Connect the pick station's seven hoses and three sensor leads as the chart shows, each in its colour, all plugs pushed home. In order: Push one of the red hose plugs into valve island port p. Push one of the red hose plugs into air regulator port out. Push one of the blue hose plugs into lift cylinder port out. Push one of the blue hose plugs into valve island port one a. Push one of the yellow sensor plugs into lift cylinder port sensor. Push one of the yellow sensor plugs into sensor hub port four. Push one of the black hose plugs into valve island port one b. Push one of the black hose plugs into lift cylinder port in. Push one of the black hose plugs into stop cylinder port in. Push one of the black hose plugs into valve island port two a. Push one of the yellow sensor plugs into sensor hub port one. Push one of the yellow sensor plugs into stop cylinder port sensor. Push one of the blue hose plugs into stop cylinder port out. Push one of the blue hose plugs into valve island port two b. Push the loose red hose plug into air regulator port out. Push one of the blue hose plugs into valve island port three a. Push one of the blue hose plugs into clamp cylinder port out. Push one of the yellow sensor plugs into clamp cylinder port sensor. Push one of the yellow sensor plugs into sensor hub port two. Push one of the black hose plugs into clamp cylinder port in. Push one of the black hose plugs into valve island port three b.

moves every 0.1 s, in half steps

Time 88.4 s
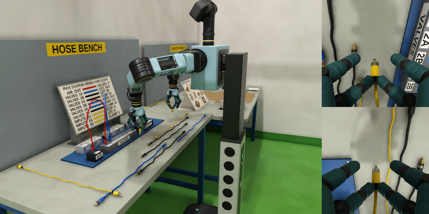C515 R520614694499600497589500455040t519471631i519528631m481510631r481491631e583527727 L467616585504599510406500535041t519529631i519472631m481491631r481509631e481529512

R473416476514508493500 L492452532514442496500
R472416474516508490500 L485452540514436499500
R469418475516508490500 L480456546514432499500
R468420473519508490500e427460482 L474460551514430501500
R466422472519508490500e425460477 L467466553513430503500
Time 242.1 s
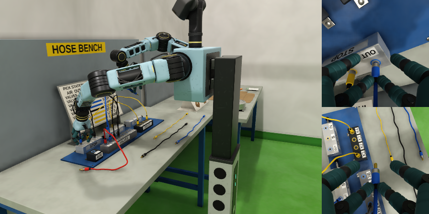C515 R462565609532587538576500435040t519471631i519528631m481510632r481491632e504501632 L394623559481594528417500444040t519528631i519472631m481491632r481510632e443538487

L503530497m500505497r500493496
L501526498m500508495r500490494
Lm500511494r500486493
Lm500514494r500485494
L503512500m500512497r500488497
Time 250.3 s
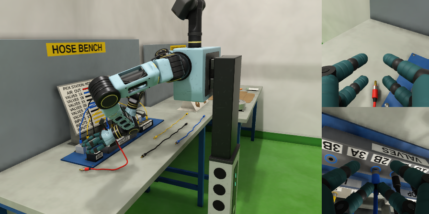C515 R447622598467594503490500400040t519471631i519528631m481510632r481491632e506525643 L415614514409539485484500599020t519518631i519482631m481482631r481518631e451543467

R504520501e502520501
R504522501e502530501
R503526503m500496498r500504498e502534501
R502528504m500493497r500506497e500532497
R500528503m500490495r500509495
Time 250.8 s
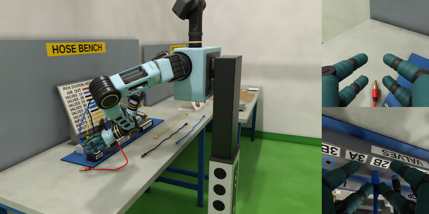C515 R447624598466594503490500400040t519471631i519528631m481510631r481490631e506528643 L415614514409539485484500599020t519518631i519482631m481482631r481518631e450543467

Rm500487495r500512495
Rm500486495r500514495 L502500501
R503514503m500488497r500512497
R505504504
R503498503
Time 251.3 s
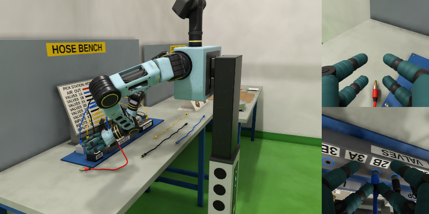C515 R447624598466594503490500400040t519471631i519528631m481509631r481490631e506529644 L415614514409539485484500599020t519518631i519482631m481482631r481518631e450542468

R502492504
Rm500494498r500507498
Rm500492497r500510497
R503496503m500488494r500513495
Rm500485493r500515493
Rm500483492r500517492
Rt500506500i500494500m500498499r500501499
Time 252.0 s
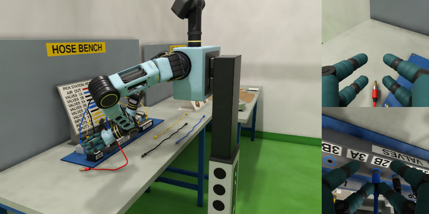C515 R447623598468595503490500400040t519471631i519528631m481510632r481491632e507528644 L415614514409539485484500599020t519518631i519482631m481482631r481518631e450542467

Rt500503500i500495500m500494498r500506498
Rt500512497i500482495m500480491r500519491
Rt500520492i500470487m500466480r500533480
R504496501t500519493r500533480
R516482500498496499500t500499503i500505504m500509499r500488499 L503502500
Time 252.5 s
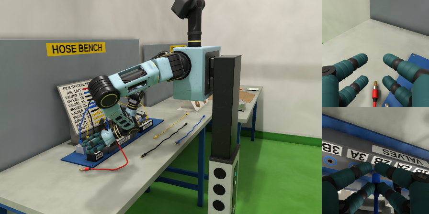C515 R447623598468595503490500400000t519491625i519503623m481510632r481492632e507528644 L415614514409539485484500599020t519518631i519482631m481482631r481518631e450542467

R532464503497492495500i500515508m500511499r500486499 L503504497e504508498
R552444509497480485500m500512498r500485498 L504506495497500500500e507512495
R571438517499470473500m500507500r500492500 L505508494e509516492
R578446528502458460500m500501500r500499500 L507510495e509516492
R579460536505454453500t500499500r500503501 L505512497e509518495
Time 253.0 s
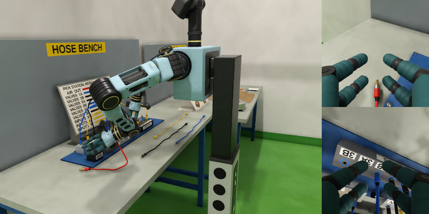C515 R458613601480598498506499400018t519483631i519517631m481520631r481479630e512520650 L415616513409538485484501599020t519518631i519482631m481482631r481518631e452544466

R575478544509452448500m500498500 L504512498502500501500e507516498
R574488545513452446500 L503512500e506514499
R570498547518452447500 L504510501e504512501
R569502549522452448500 L505508504
R567510550526452449500 L505510504
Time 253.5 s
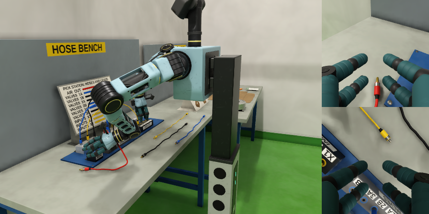C515 R473611611516598507540500408019t519482631i519518631m481518631r481482631e513517651 L415618513409538485484501599020t519518631i519482631m481482631r481518631e453547466

R567514550529452452500 L505510504502498501500
R566518552532454454500e468524466 L505510504
R565522551537456455500e475540474 L505508504
R565524551540456458500e478556474 L505508504500502500500
R565528551541456459500e477558471 L505508504
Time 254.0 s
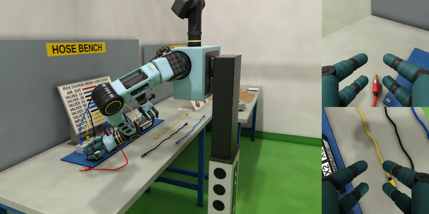C515 R487614622540583539569501427020t519482631i519518631m481518631r481482631e508523646 L416621514409538484483500599020t519518631i519482631m481482631r481518631e453549467

R563532552545456462500e472550459 L505508504
R561532552548458464500 L503506503501502498500
R555532550548462467500 L502506501501504498500
R546532545546468473500 L500506500500504497500
R536528538538474479500 L501504498498504499500
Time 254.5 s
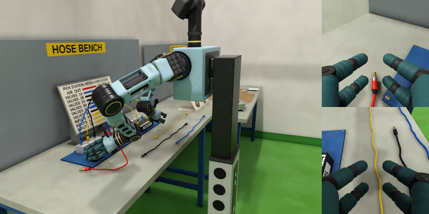C515 R499620634542553574587501450020t519482631i519518631m481518631r481482631e502534636 L416623515409539487485500599020t519518631i519482631m481482631r481518631e453550467

R526520529530482486500
R516512518518490491500 L503500500500502500500
hold
hold
hold
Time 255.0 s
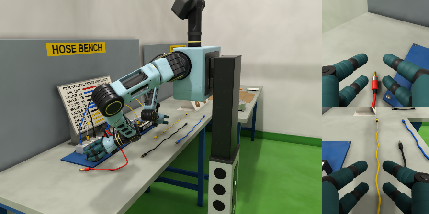C515 R502623638539539583591500458020t519482631i519518631m481518631r481482631e501539632 L416623514409539488487500599020t519518631i519482631m481482631r481518631e453549467

L498510499500500497500
L497522497499500494500
L495536496501500493500
L495542496501500493500
L497544497
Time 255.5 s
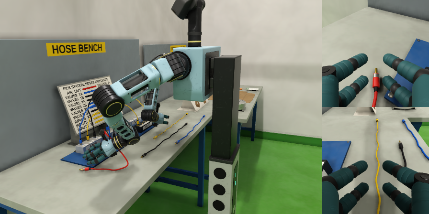C515 R502623638539540583591500458020t519482631i519518631m481518631r481482631e501539632 L415628514410542488487500599020t519518631i519482631m481482631r481518631e453551468

L501540498501500496500
L503532500
L503524500
L503516500
L504510495
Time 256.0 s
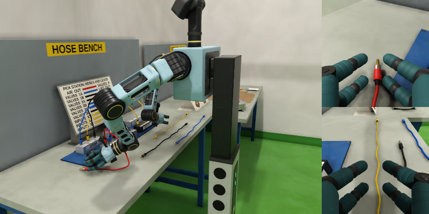C515 R502623638539540583591500458020t519482631i519518631m481518631r481482631e501539632 L414635514411544488487500599020t519518631i519482631m481482631r481518631e454554471

L504508493
L505508491
L504508493
L504508495
Lr500500501
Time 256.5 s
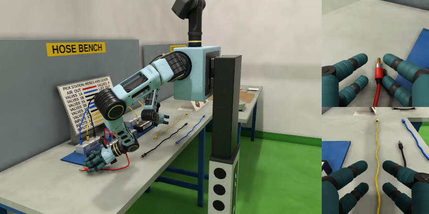C515 R502623638539540583591501458020t519482631i519518631m481518631r481482631e501539632 L414636512411544488487499599020t519518631i519482631m481482631r481518631e454554470

hold
Lr500500501
hold
hold
L504502498
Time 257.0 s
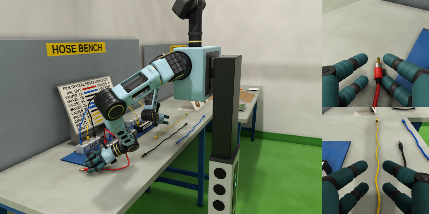C515 R502623638539540583591500458020t519482631i519518631m481518631r481482631e501539632 L414636513411544488486499599020t519518631i519482631m481482631r481517631e454554470

L503498497
L504498493
L505498488
L506500487
L506500487
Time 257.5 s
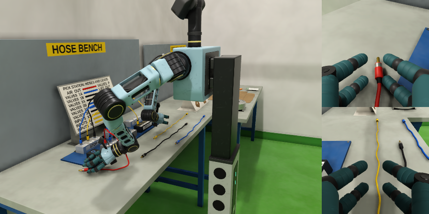C515 R502623638539540583591500458020t519482631i519518631m481518631r481482631e501539632 L415636511411544488487500599020t519518631i519482631m481482631r481518632e454554469

L503502490
L502502494
L503502497
L503502500
hold
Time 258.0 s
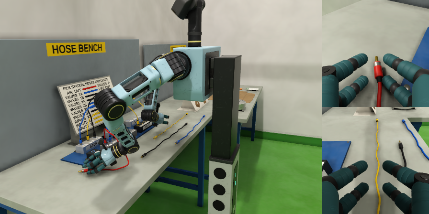C515 R502623638539540583591500458020t519482631i519518631m481518631r481482631e501539632 L415637509411544488487500599020t519518631i519482631m481482631r481518632e455554468

Lr500500499
hold
hold
L502500501500494500500t500495500i500505500m500504500r500495500
L500498503500488500500r500496500
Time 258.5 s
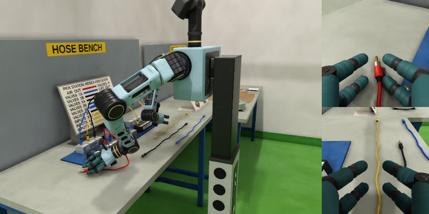C515 R502623638539540583591500458020t519482631i519518631m481518631r481482631e501539632 L415637509411544487485500599016t519516631i519483631m481482631r481517631e455554469

L501498506500484500500t500495500r500496500
L499498507500484500500t500496500i500505500m500504500r500495500
Lm500504500r500496500
L502500501500494500500t500499500i500501500m500501500r500499500
Lt500494498i500508497m500508497r500492497
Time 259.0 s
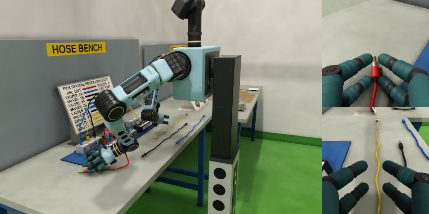C515 R502623638539540583591500458020t519482631i519518631m481518631r481482631e501539632 L414637510413544479477500597006t519511631i519489631m481487631r481512631e454556471

Lt500489495i500516493m500515493r500485493
Lt500487494i500518491m500518491r500481491
Lt500504501i500496502m500500501r500501501
Lm500499502
Lt500504502r500501502
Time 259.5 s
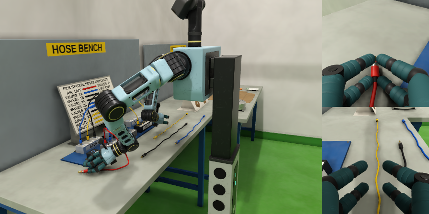C515 R502623638539540583591500458020t519482631i519518631m481518631r481482631e501539632 L415637510413544479476500597002t519510630i519491630m481489631r481511631e454556471

hold
Lm500500501r500500501
L500500500t500509500i500492500m500506498r500494498
Lt500518500i500490500m500510497r500490496
Li500490500m500514495r500486495
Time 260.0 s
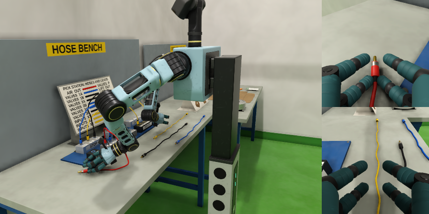C515 R502623638539540583591500458020t519482631i519518631m481518631r481482631e501539632 L415637510413544479476500597022t519522631i519483631m481490631r481510631e454556471

Li500488500m500515494r500484493
Li500490500m500516493r500483492
Li500492500m500517492r500483492
hold
hold
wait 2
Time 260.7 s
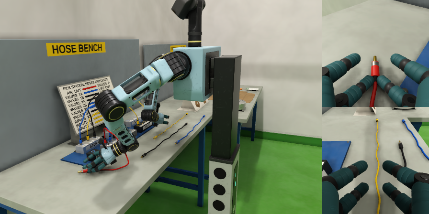C515 R502623638539540583591500458020t519482631i519518631m481518631r481482631e501539632 L415637510413544479476500597040t519528631i519472631m481491631r481510632e454556471

L499488492500496497500
L496476476501492493500
L490466456503484490500
L488468436505474488500
L484472422506466487500
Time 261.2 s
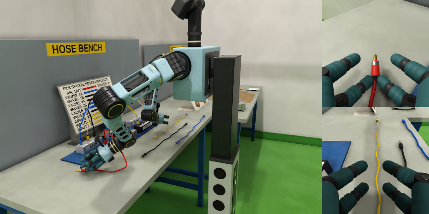C515 R502623638539539583591500458020t519482631i519518631m481518631r481482631e501539632 L413633504417549473469500595041t519528631i519472631m481491631r481510632e455551465

L480474414507462485500e510458456
L478474410508460484500
L476472410511458480500
L473470413515456476500
L468466416519456474500
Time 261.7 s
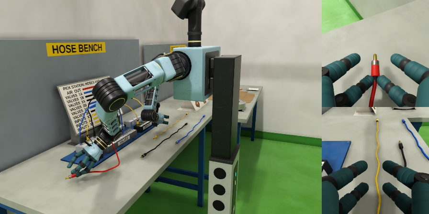C515 R502623638539539583591500458020t519482631i519518631m481518631r481482631e501539632 L408628484436562455442500581041t519528631i519472631m481491631r481510632e458542455

L465462422523456472500
L466462431528454472500
L468458451535454470500
L473456473540454471500
L479454506544458472500
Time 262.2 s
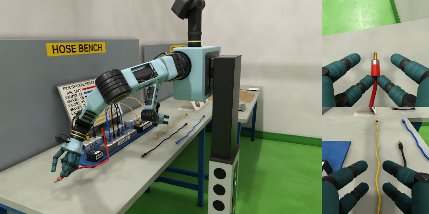C515 R502623638539539583591500458020t519482631i519518631m481518631r481482631e501539632 L401620470468583454418500557041t519528631i519472631m481491631r481510632e463534448

L488456534544462474500
L495458556547466477500
L501460568548468480500
L506464575545470483500
L509468580544472484500
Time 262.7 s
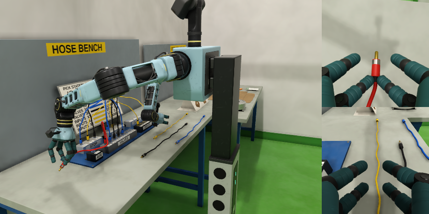C515 R502623638539539583591500458020t519482631i519518631m481518631r481482631e501539632 L400612482493598481406500534041t519528631i519472631m481491631r481510632e462531448

L515476585540476486500
L520482589537480489500
L525488593533484491500
L525490596529486493500e486496514
L528494598528488494500e483498517
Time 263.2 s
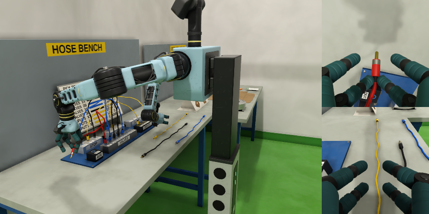C515 R502623638539539583591500458020t519482631i519518631m481518631r481482631e501539632 L404608501502600508402500520041t519528631i519472631m481491631r481510632e460532450

L530494599527488496500e487504515
L531498595524490496500e486508517
L530504592524490496500
L527514584523492498500
L524524574521494497500
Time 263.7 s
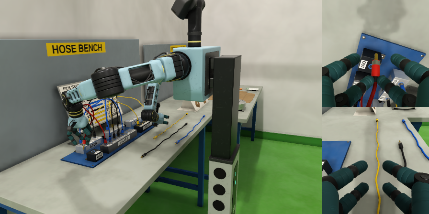C515 R502623638539540583591500458020t519482631i519518631m481518631r481482631e501539632 L409608522503597526401500512041t519528631i519472631m481491631r481510632e457533454

L520532563517496498500
L519538552514498499500
L516538544513500500500
L513534534510500500500
L511522522
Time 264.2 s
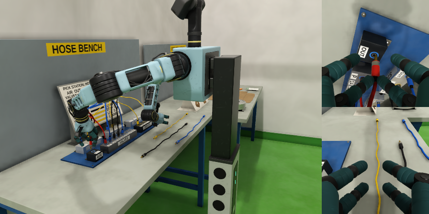C515 R502623638539540583591500458020t519482631i519518631m481518631r481482631e501539632 L412616533504593536401500510041t519528631i519472631m481491631r481510632e455537458

L507508511503500500500
hold
hold
hold
L506504502
L509508505
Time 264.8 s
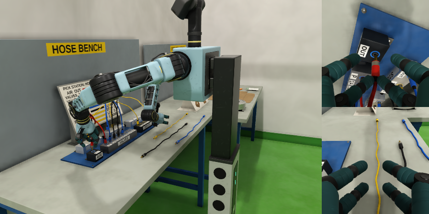C515 R502623638539539583591500458020t519482631i519518631m481518631r481482631e501539632 L413617535504593537401500510041t519528631i519472631m481491631r481510632e455537458

L508510506
L506508508
L504506508
L504504508
L502504507
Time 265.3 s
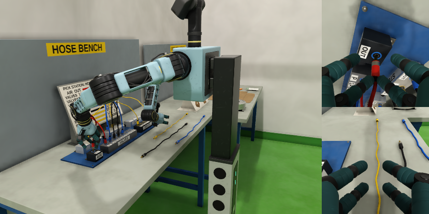C515 R502623638539540583591500458020t519482631i519518631m481518631r481482631e501539632 L413619536504593537401500510041t519528631i519472631m481491631r481510632e454538459

L502504507
L505504504
L504504501
hold
hold
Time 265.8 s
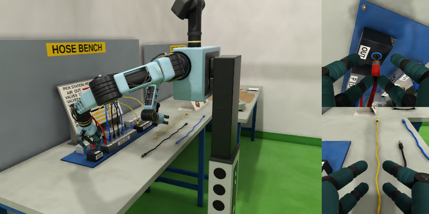C515 R502623638539540583591500458020t519482631i519518631m481518631r481482631e501539632 L413620537504593537401500510041t519528631i519472631m481491631r481510632e454539460

hold
L501502496
L501506493
L499508492
L500510490
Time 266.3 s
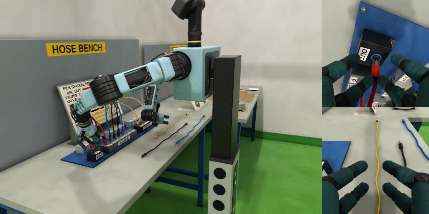C515 R502623638539540583591500458020t519482631i519518631m481518631r481482631e501539632 L413621536504593538401500510041t519528631i519472631m481491631r481510632e454539459

L501512493
L501514496
L501516498
L502516501
L503518500
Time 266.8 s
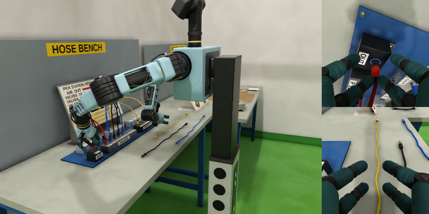C515 R502623638539540583591501458020t519482631i519518631m481518631r481482631e501539632 L413623535504592538401500510041t519528631i519472631m481491631r481510632e454540460

L503520500
L503524500497500500500
L503526500
L504530498m500503499r500495498
L503526500m500506498r500492497
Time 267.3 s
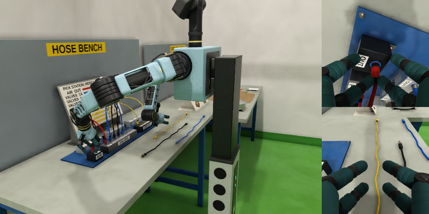C515 R503623638539540583591501458020t519482631i519518631m481518631r481482631e501539632 L413624535504592539401500510041t519528631i519472631m481491631r481510631e454541460

Lm500508498r500489496
Lm500511497r500487496
L503514500m500511498r500488497
L503506500m500510499r500489498
L503498500
